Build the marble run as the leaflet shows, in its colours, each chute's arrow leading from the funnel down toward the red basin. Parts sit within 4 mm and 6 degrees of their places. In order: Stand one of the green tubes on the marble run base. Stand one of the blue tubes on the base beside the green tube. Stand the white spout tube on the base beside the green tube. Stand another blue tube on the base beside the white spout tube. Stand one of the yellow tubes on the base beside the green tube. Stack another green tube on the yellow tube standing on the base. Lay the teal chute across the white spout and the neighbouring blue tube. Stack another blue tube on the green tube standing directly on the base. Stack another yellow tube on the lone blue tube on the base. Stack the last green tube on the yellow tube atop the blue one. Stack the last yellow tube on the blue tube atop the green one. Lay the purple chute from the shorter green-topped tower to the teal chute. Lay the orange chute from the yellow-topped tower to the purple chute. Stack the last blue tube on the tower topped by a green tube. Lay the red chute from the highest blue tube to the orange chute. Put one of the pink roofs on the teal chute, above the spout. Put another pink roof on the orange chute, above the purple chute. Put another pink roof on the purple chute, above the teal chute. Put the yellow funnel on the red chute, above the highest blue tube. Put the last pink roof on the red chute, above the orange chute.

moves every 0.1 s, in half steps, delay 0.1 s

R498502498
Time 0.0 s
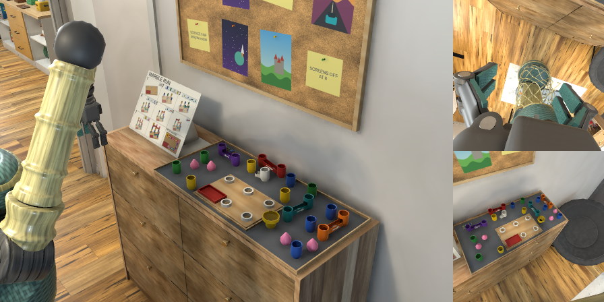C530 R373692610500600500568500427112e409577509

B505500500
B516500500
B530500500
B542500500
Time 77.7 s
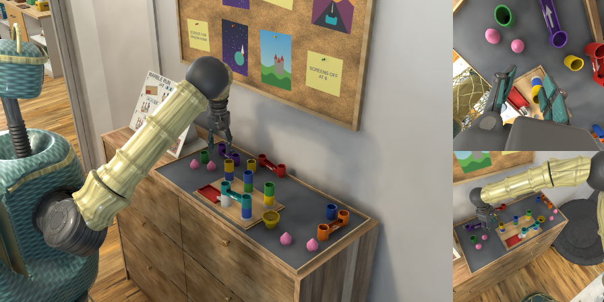C530 R484721649500600499599500486055e481609537

R444536582502500498500e475552594
R446540578
R451542569
R461538556
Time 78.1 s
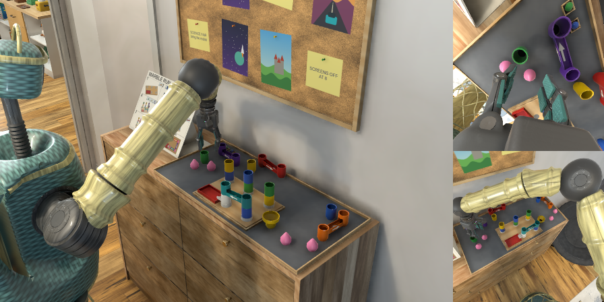C530 R472729667500600499599500486055e473616555

R473532537
R486522518
R495510505
hold
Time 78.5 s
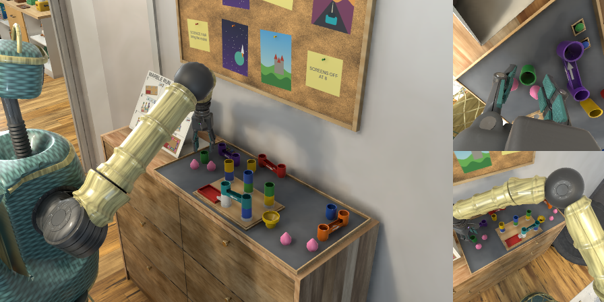C530 R467735674500600499599500486055e469622565

hold
hold
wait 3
R496512500500504500500
R496526500500508500500
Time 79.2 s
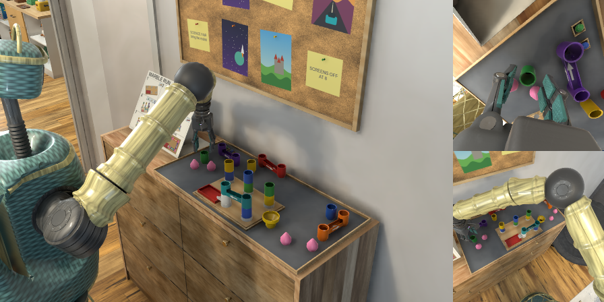C530 R467735674500600500599500486055e469622565

R498542500500510500500e511540522
R500548498500512500500
R500540498
R498524498500504500460
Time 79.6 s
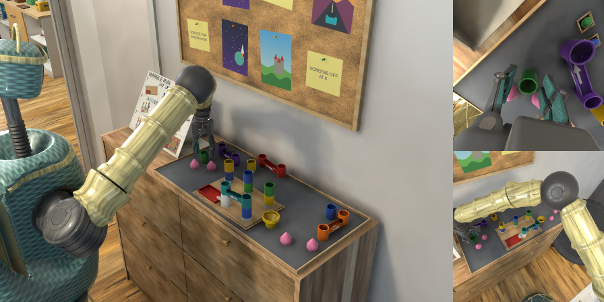C530 R467743674500600500598500478055e469626568

R496510498500502500460
R496504498502500500460
R498502498502500500490
R498502498500500500490
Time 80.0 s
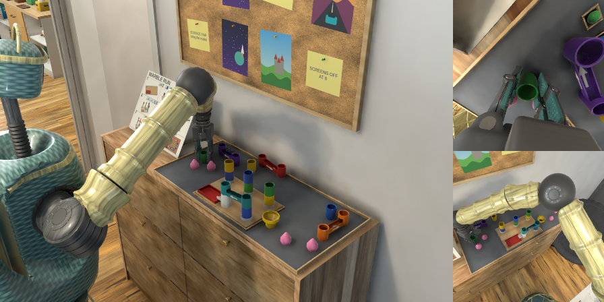C530 R467747674500600500597500477034e470627569

R498502500500500500490
hold
hold
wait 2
R498490498
